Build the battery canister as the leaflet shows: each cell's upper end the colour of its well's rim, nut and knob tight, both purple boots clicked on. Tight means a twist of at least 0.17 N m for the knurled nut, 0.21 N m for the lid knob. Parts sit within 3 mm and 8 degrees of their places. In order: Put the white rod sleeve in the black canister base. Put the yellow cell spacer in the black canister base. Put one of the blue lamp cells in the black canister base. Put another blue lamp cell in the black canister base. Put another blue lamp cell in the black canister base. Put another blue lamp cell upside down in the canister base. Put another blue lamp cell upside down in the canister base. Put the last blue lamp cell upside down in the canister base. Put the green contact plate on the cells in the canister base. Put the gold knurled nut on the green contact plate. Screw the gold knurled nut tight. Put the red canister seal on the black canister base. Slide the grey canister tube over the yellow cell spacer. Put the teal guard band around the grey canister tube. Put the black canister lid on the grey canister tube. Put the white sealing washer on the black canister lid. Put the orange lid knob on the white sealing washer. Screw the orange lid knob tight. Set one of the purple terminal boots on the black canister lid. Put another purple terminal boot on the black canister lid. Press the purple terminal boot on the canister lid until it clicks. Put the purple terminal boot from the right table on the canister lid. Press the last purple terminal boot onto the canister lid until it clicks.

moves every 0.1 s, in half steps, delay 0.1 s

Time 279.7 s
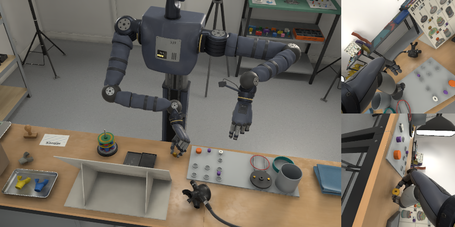C541 R514774488461574446581500441009t515529624i515563626m507544566r491540558l479541552e434725541 L572721472500600500527500596031t515476625i524430626m506430625r490460566l479461559e639672550

R497494497529500479500e475484496
R496496496531500478500m500501499r500502499
R495496494531500478500
R495498494531500478500
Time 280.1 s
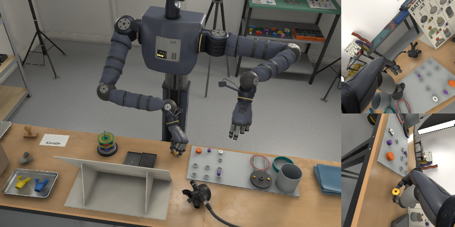C541 R514773488474590465581500441009t515529624i515563626m507544563r490541556l478542551e429722540 L572721472500600500527500596031t515476625i524430626m506430625r490460566l479461559e639672550

R495498494529500479500
R495498494529500479500
R496500496531500478500
R496500496531500478500
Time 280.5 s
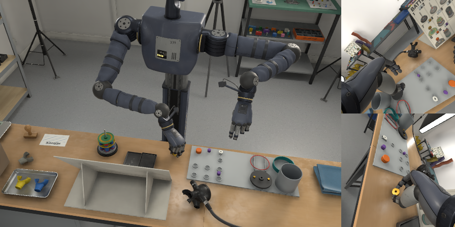C541 R513773488490599487581500441010t515529624i515563626m507545563r490542556l478542551e425720540 L572721472500600500527500596031t515476625i524430626m506430625r490460566l479461559e639672550

R495502494529500479500
R496502493529500479500
R497502494531502478500
R497502497531502478500
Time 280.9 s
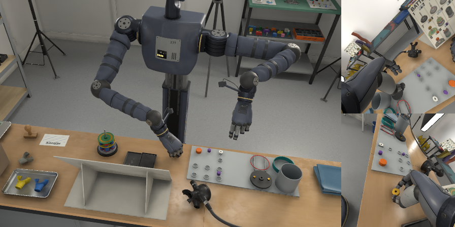C541 R513774487506599510581500442010t515529624i515563626m507545563r490542556l478542551e423719539 L572721472500600500527500596031t515476625i524430626m506430625r490460566l479461559e639672550

R496504496531500478500
R496506496530500476500
R496506496528500477500
R497506497529500479500
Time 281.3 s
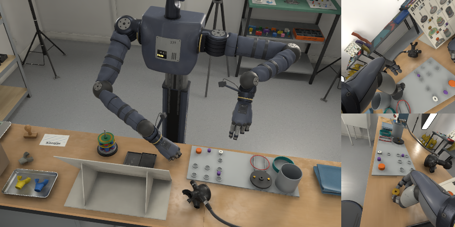C541 R513774487524592532581500441010t515529624i515563626m507545563r490542556l478542551e426721540 L572721472500600500527500596031t515476625i524430626m506430625r490460566l479461559e639672550

R497506497529500479500
R497508497522500486500
R499510499513500491500t501510498i502489497
R500506500t500503499i500496499
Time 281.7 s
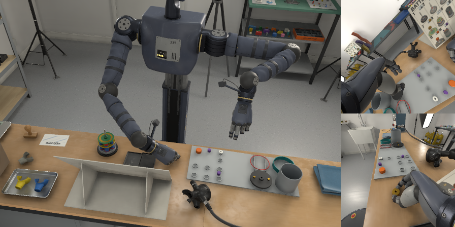C541 R513775487536579550581500441010t515529624i515563626m507545563r490542556l478542551e432724540 L572721472500600500527500596031t515476625i524430626m506430625r490460566l479461559e639672550

R499504501503500500500t500499500i500501500
Rt500498500i500502500
Rt500497500i500504500
Rt500496500i500505500
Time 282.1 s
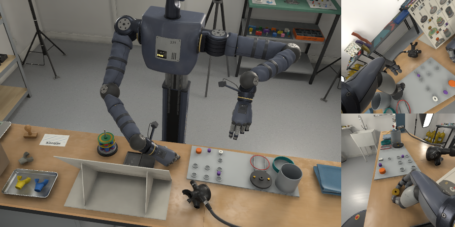C541 R513776487538576552581500441012t516527624i515564626m507545563r490542556l478542551e434724540 L572721473500600500527500596031t515476625i524430626m506430625r490460566l479461559e639672550

Rt499494500i499509500m500499505r500500503l500499504
Rt499493500i499509500m500498507r500499504l500499503
Ri499508500m500498507r500498507l501498506
Rt499495500m500500506r500500504l500500503
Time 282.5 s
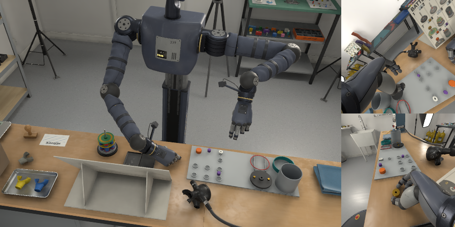C541 R513776487538576552581500441019t516522624i515570625m507544567r490542558l478541553e434724540 L572721472500600500527500596031t515476625i524430626m506430625r490460566l479461559e639672550

Rm500500505r500500504l500500503
Rt499503500i500499500r500499504l500499503
Rt500510499i501493499m499500500r500499502l501499501
Rt501516498i502487498m500500497r500500497l501500498
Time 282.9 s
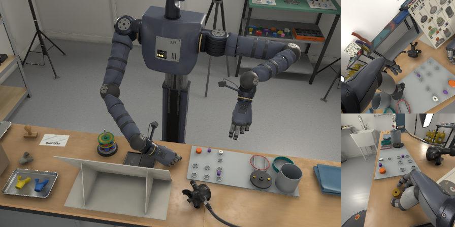C541 R513776487538576552581500441024t515519624i515573625m507543574r490541564l478540558e434724540 L572721472500600500527500596031t515476625i524430626m506430625r490460566l479461559e639672550

Rt500515497i501487497r500500497
Ri501491498m500500497r500500497
Rt499500500i500500501m500500497r500500497l501501498
R500498500497500500500t498495501i499505501m500500497l500500498
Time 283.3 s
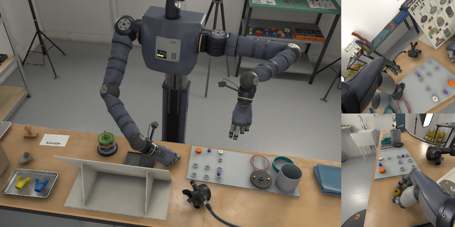C541 R513776487538576552581500441009t517530623i516565624m507543570r490540562l479540556e434724540 L572721472500600500527500596031t515476625i524430626m506430625r490460566l479461559e639672550

R500488500494500503500m500501499r500501499l500500499
R500476503488500508500t499498501i499502501m500500502r500500502l500499502e472486496
R501474504481500515500t500496501i500503501m500500503r500500504l500499503e462478494
R503480506475500520500r500500503
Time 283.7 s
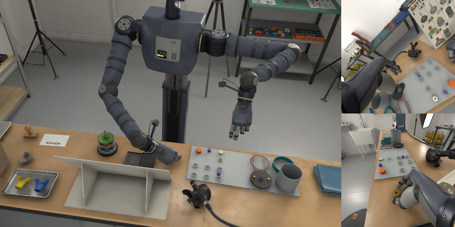C541 R513774487535580548581500441016t515526624i515569625m506544568r490541561l479540555e430723540 L572721472500600500527500596031t515476625i524430626m506430625r490460566l479461559e639672550

R503482506472500520500t500497500m500500502r500500502l500500502
R503482506471500521500m500500502r500500502l500500502
R504482507471500521500m500500502
R504482507472500520500m500500502r500500502l500500502
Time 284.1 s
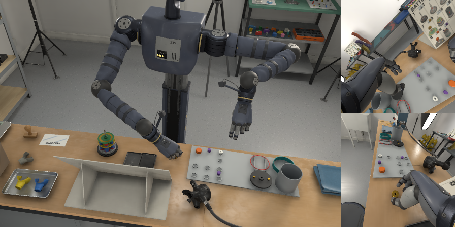C541 R513770487522593530581500441020t515522624i515572626m507543571r491540564l479539558e423718539 L572721472500600500527500596031t515476625i524430626m506430625r490460566l479461559e639672550

R504484507472498520500m500500502
R503484506472498520500
R503488506475500517500
R501490504479500513500
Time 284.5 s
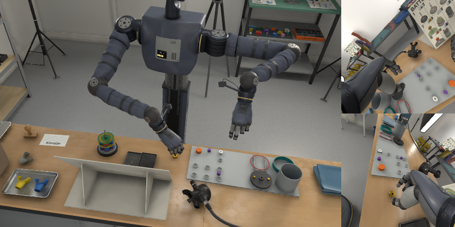C541 R513767488506599509581500442020t515522624i515572626m507543574r491540566l478539560e421714537 L572721472500600500527500596031t515476625i524430626m506430625r490460566l479461559e639672550

R500494503488500508500
hold
hold
hold
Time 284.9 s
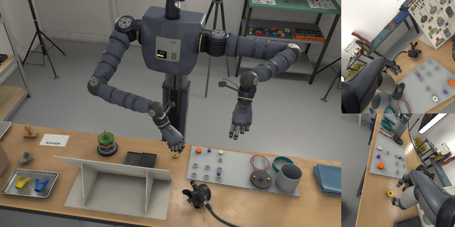C541 R513765488500600499581499441020t515522624i515572626m507543574r491540566l478539560e421713537 L572721472500600500527500596031t515476625i524430626m506430625r490460566l479461559e639672550

Rt500499500i500502500m500500501
R501500501t500492501i501510501m499500510
Rt500481502i501521501m498515535
Rt500471499i505524500m497543547
Rt501477498i505520498m499558538
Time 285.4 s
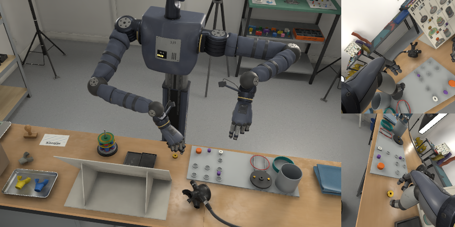C541 R513765488500600499581499441043t515510626i516587627m505548598r491540566l478539560e421713537 L572721472500600500527500596031t515476625i524430626m506430625r490460566l479461559e639672550

Rt501484497i506514497m502544516
Rt500492498i504508498m502525502
Rm502511500
hold
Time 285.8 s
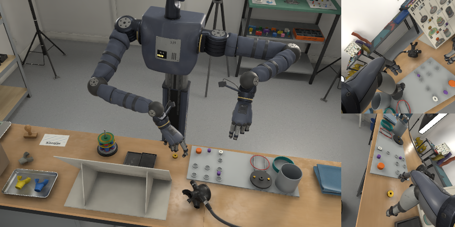C541 R513765488500600499581499441096t515489623i523605624m506602625r491540566l478539560e421713537 L572721472500600500527500596031t515476625i524430626m506430625r490460566l479461559e639672550

Rt500499500
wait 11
Rt500504501i500497501m500498500
Rt500515501i500487501m500490499
Rt500516501i500485501m500488500
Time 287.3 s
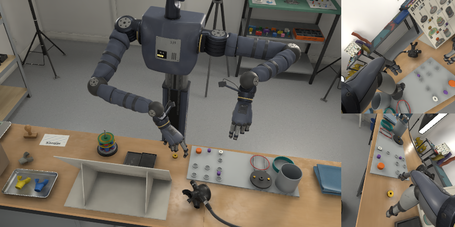C541 R513765488500600499581499441096t515490623i523604625m506605626r491540566l478539560e421713537 L572721472500600500527500596031t515476625i524430626m506430625r490460566l479461559e639672550

Rt500513500i500488500m500488500
Rt500512500i500490500m500488500
Rt500515500i500489500m500488500
Rt500516500i500489500m500488500
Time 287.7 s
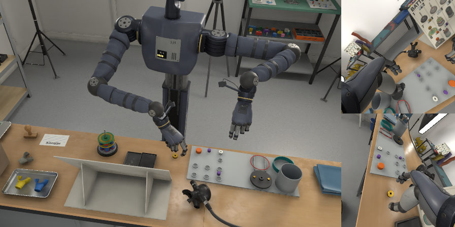C541 R513765488500600499581499441064t515509624i523586626m506589625r491540566l478539560e421713537 L572721472500600500527500596031t515476625i524430626m506430625r490460566l479461559e639672550

Rt500512500i500489500m500488500
Rt500507500i500489500m500488500
Rt500501500i500495500m500495500
Rt500501500i500496500m500495500
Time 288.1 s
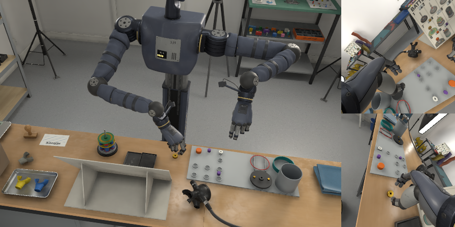C541 R513765488500600499581499441035t515523624i523572626m506574625r491540566l478539560e421713537 L572721472500600500527500596031t515476625i524430626m506430625r490460566l479461559e639672550

Rm500499500
Rt500499500
Rt500502499i500498499m500498499
Rt500501500i501500500m500499500
Rt500503500i500499500m500498500
Rt500507499i500497499m500497499r500500498l501500498
Rt499500500i500501500m500499500r499500500l501500500
Rt500498500i500501500
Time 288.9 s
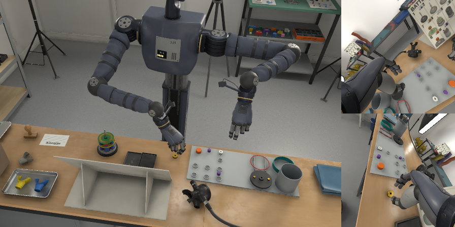C541 R513765488500600499581499441028t515526624i524568625m506570625r491540566l479539559e421713537 L572721472500600500527500596031t515476625i524430626m506430625r490460566l479461559e639672550

Rr500500501l500500501
R500516500
R499536499
R500544497503500500500
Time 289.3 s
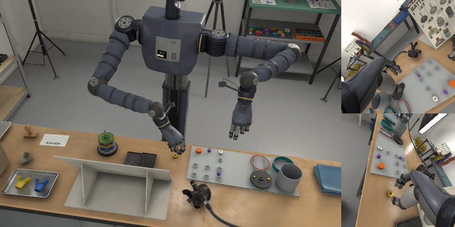C541 R513766488500600499581499441030t515524624i524569625m506570625r490540566l479539560e421714537 L572721472500600500527500596031t515476625i524430626m506430625r490460566l479461559e639672550

R500542497t500501500i500499500m500499500
R501530499t500504500i500496500m500495500
R500514500
R501504501t500504500i500496500m500495500
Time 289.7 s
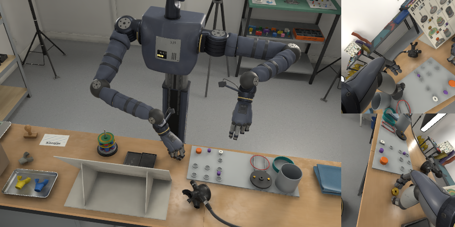C541 R513775488500600501581500441028t515525624i524568625m506568625r490540566l479539560e423717538 L572721472500600500527500596031t515476625i524430626m506430625r490460566l479461559e639672550

Rt500503500i500496500m500495500
Rt500503500i500496500m500495500
Rt500501500i500495500m500499500
Rt499500500i500499500m500499500
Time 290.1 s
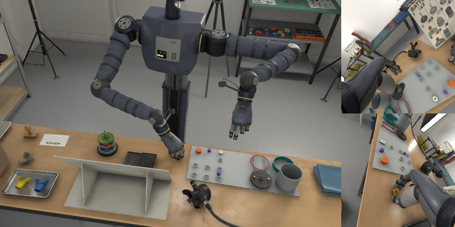C541 R514776488500600500581500441020t515528624i524563625m506563625r490540566l479539560e423718538 L572721472500600500527500596031t515476625i524430626m506430625r490460566l479461559e639672550

R497502500t500505499i500498499m500497499r500500499l500500499
Rt501511497i499497498m500495498r500500497l500500497
Rt501514496i499495498m500494497l501500497
Rr500500497
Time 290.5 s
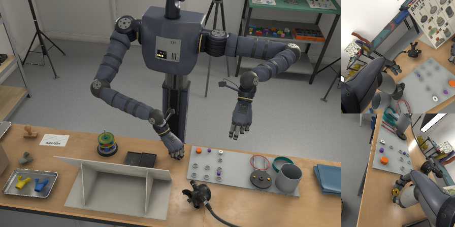C541 R514776488500600500581500441018t515529624i524562625m507562625r490540565l479539559e423718538 L572721472500600500527500596031t515476625i524430626m506430625r490460566l479461559e639672550

R496482501500498500500t501512497i499494499m499494498r500500497l501501498e492486494
R489458502500496500500l500500498e481472490
R462448502500490500500r500500497l500500498
R426452507500482500500r500500497l500500498
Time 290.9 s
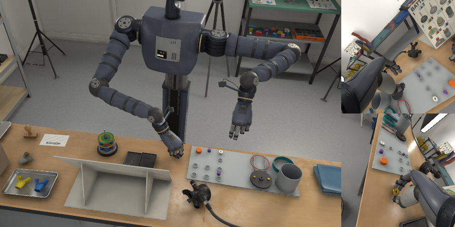C541 R512771488500600500582500443017t515530624i524562625m506562625r490540561l479540555e421715537 L572721472500600500527500596031t515476625i524430626m506430625r490460566l479461559e639672550

R406456512500476500500
R400458511500474500500r500501497l500501498
R400460511500474500500
R402460510501474499500
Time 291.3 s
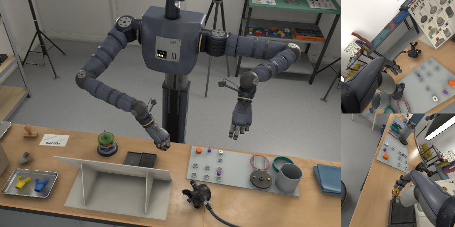C541 R494761490500600500590500457017t515530624i524562625m506562625r491540558l479540553e405706542 L572721472500600500527500596031t515476625i524430626m506430625r490460566l479461559e639672550

R402460510501474499500r499501499l500501499
R402460510501476501500
R400460511501476501500
R400462511500474500500t500511497i499494498r500501499l500501499e458470537
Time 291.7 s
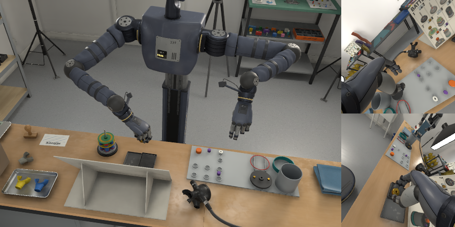C541 R472753493500600499597500474017t515530624i524562625m506562625r490542557l478541552e391699551 L572721472500600500527500596031t515476625i524430626m506430625r490460566l479461559e639672550

R400462511501476499500e464472535
R402462510503476500500e468474534
R400462509501476501500
R402464510501476501500
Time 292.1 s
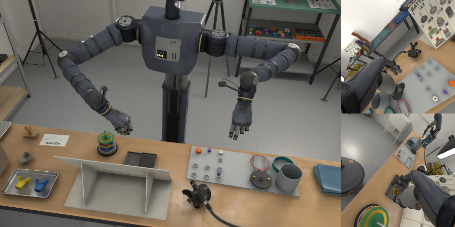C541 R450744495500600500600500493017t515530624i524562625m506562625r490543556l478542551e383693560 L572721472500600500527500596031t515476625i524430626m506430625r490460566l479461559e639672550

R419476508501480501500
R443492505500486500500
R470502503500492500500
R490502501
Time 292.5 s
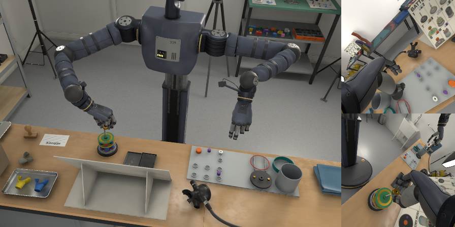C541 R433739497500600499600500507017t515530624i524562625m506562625r490543556l478542551e379690565 L572721472500600500527500596031t515476625i524430626m506430625r490460566l479461559e639672550

hold
R500500500501500501500
hold
hold
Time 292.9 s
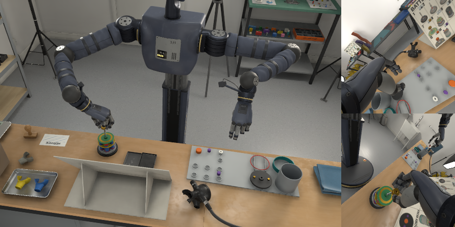C541 R431739497500600500600500509017t515530624i524562625m506562625r490543556l478542551e379690565 L572721472500600500527500596031t515476625i524430626m506430625r490460566l479461559e639672550

hold
R500502500503500500500
R501506501506500500500
R501508501506500500500
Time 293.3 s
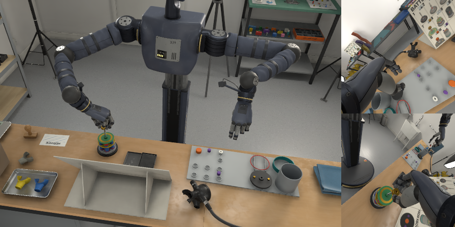C541 R431740497500600501600500509017t515530624i524562625m506562625r490543556l478542551e379690564 L572721472500600500527500596031t515476625i524430626m506430625r490460566l479461559e639672550

R501510501504500502500
R501510501
R501510501503500500500
R500508500
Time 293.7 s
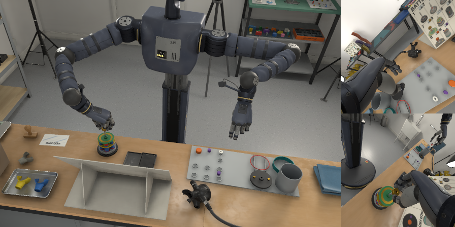C541 R431742498499600504600501509017t515530624i524562625m506562625r490543556l478542551e380691563 L572721472500600500527500596031t515476625i524430626m506430625r490460566l479461559e639672550

R500508500500500500500
R499508501
hold
hold
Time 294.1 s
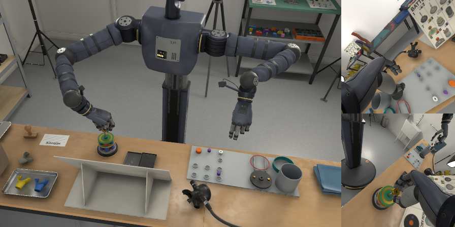C541 R432744498499600505600500509017t515530624i524562625m506562625r490543556l478542551e381692563 L572721472500600500527500596031t515476625i524430626m506430625r490460566l479461559e639672550

hold
hold
R500520500
R500540500e503510500
R499542501
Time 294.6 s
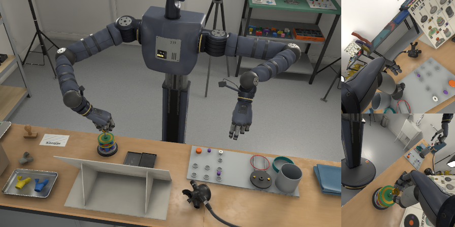C541 R432745498499600505600501509017t515530624i524562625m506562625r490543556l478542551e381693563 L572721472500600500527500596031t515476625i524430626m506430625r490460566l479461559e639672550

R500530500
R500516500
hold
hold
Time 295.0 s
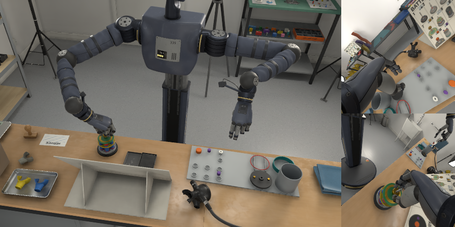C541 R432752498499600505600500509017t515530624i524562625m506562625r490543556l478542551e382695563 L572721472500600500527500596031t515476625i524430626m506430625r490460566l479461559e639672550

R499502501t501506499i499497499m500497499
Rt500501500i500500501m500499500
Rt500499500i500502500m500501500
Rt500497500i500503500m500503500
Rt500496500i500504500m500504500
Ri500503500
Rt500499500
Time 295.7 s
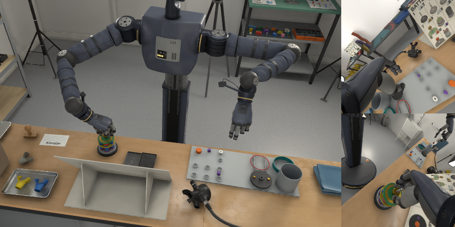C541 R431753498499600505600501509023t514527624i523565626m506565625r490543556l478542551e382695563 L572721472500600500527500596031t515476625i524430626m506430625r490460566l479461559e639672550

Ri500501500m500502500r500500503l501498502
R500500500497496500500i500501500r500499504l500499503
R500502500493486498500t501500500r500498507l501498506
R499502501492484497500t501505500i500494500m501494500r500498508l501498507
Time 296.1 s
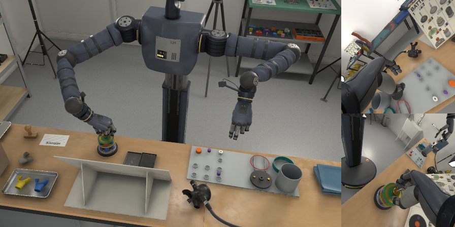C541 R431753498499600504600501510027t514525624i523567626m506568626r490542558l478541553e382695563 L572721472500600500527500596031t515476625i524430626m506430625r490460566l479461559e639672550

Ri500494500m501494500
Ri500494500m500494500
Rt500504500i500499499m500500499l500500501
Rt500503499i500496499m500497498
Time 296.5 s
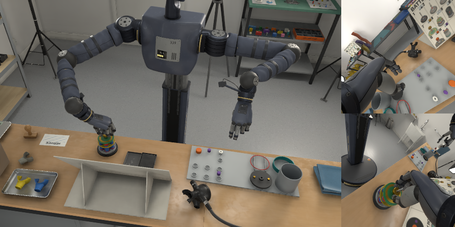C541 R431753498500600500599500517019t515529624i524563626m506564626r490540566l479539559e382696563 L572721472500600500527500596031t515476625i524430626m506430625r490460566l479461559e639672550

Rt500508497i499494498m500494497r500500498l500501498
Rt501513496i499491498m499491497r500500497l501500497
Rl501500497
Rr500500497l501500497
Rt501510497i499493498m500494498r500500497
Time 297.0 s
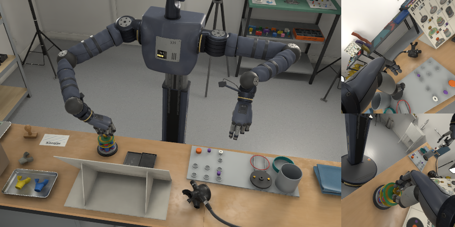C541 R431753498500600500599500517017t515530624i524562626m506563625r490540563l479539557e382696563 L572721472500600500527500596031t515476625i524430626m506430625r490460566l479461559e639672550

Rt501508498i499495498m501495498l500500498
Rr500500497l500500498
Rt500510498i498494498l500500498
Rt500511497i498493498m499494498r500501497l500501498
Rt501513496i498492497m499493497l500501498
